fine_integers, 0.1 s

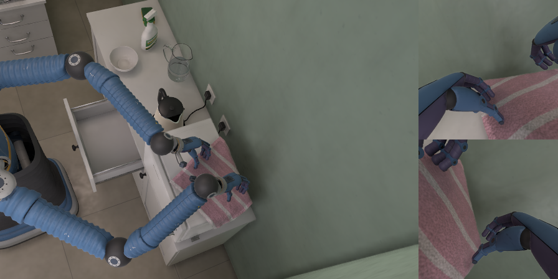R 843 -663 1200, 23 -39 -89, 94 32 11, 42, tips 15 13 144, 23 70 142, 6 70 142, -10 71 137. L 789 -481 1177, 25 -44 -86, -94 -31 -11, 42, tips 15 -13 144, 23 -70 142, 6 -70 142, -10 -70 138. Camera 307 -900 2775, 32 28 -91, 88 -44 17
84346,-66263,120021,16062,21733,-2474,4200,1530,1325,14424,2295,7009,14203,591,7042,14191,-1037,7068,13743,78855,-48146,117686,22767,-17035,7066,4182,1456,-1319,14422,2292,-6984,14227,605,-7018,14217,-1033,-7044,13760

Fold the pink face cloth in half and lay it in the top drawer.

85037,-67199,118687,16166,21933,-3077,4184,1529,1289,14408,2293,7062,14226,588,7046,14186,-1040,7030,13747,79419,-48625,116441,22687,-16859,6877,4213,1443,-1295,14417,2294,-6925,14158,607,-7028,14206,-1036,-7089,13764
